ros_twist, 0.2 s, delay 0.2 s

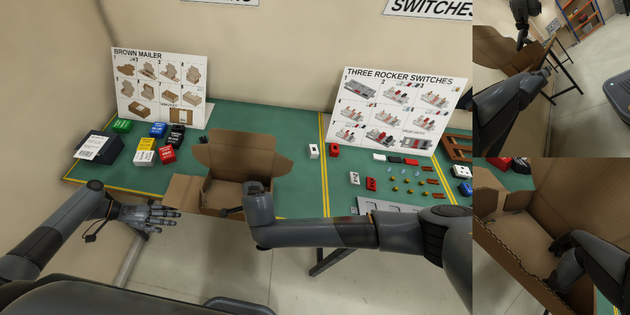R 456 30 839, 1 -3 -100, 98 19 0, 66, tips 17 6 124, 27 88 124, 6 88 124, -16 88 121. L 354 353 751, 8 -30 -95, -24 92 -31, 27, tips 58 -103 74, 33 -141 99, 6 -153 102, -22 -144 97. Base. Head 10 52. Camera 121 13 1515, 61 11 -79, 17 -98 0

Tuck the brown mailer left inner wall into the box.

right_twist: {linear: {x: 0.000, y: 0.000, z: 0.000}, angular: {x: 0.00, y: 0.00, z: 0.00}}
right_gripper: {position: 0.066}
right_thumb: {thumb_x: 0.000, thumb_y: 0.000, thumb_z: 0.000}
right_index: {index_x: 0.000, index_y: 0.000, index_z: 0.000}
right_middle: {middle_x: 0.000, middle_y: 0.008, middle_z: 0.004}
right_ring: {ring_x: 0.000, ring_y: 0.000, ring_z: 0.000}
left_twist: {linear: {x: 0.003, y: -0.004, z: 0.085}, angular: {x: 0.00, y: 0.00, z: 0.00}}
left_gripper: {position: 0.028}
left_thumb: {thumb_x: 0.000, thumb_y: 0.000, thumb_z: 0.000}
left_index: {index_x: 0.000, index_y: 0.000, index_z: 0.000}
left_middle: {middle_x: 0.000, middle_y: 0.000, middle_z: 0.000}
left_ring: {ring_x: 0.000, ring_y: 0.000, ring_z: 0.000}
cmd_vel: {linear: {x: 0.000, y: 0.000}, angular: {z: 0.00}}
head: {pan: 0.00, tilt: 0.00}
